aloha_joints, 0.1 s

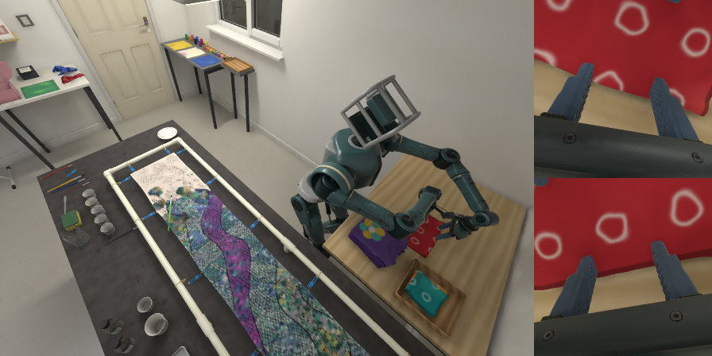R joints 82 -11 -95 75 -113 84 89, 439 149 853, 28 1 -96, 1 -100 0, 55. L joints 90 23 -105 61 109 -89 -136, 533 166 859, -27 -3 -96, -15 99 1, 57. Torso joints 353. Base. Camera 248 -818 1830, -44 47 -76, 70 71 3
[1.575, 0.400, -1.835, 1.057, 1.895, -1.550, -2.375, 0.51, 1.430, -0.195, -1.664, 1.317, -1.971, 1.459, 1.547, 0.50, 0.353, 0.000, 0.000, 0.000]

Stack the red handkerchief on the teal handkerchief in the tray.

[1.554, 0.372, -1.833, 1.038, 1.864, -1.554, -2.480, 0.51, 1.418, -0.203, -1.674, 1.299, -1.980, 1.444, 1.540, 0.50, 0.353, 0.000, 0.000, 0.000]
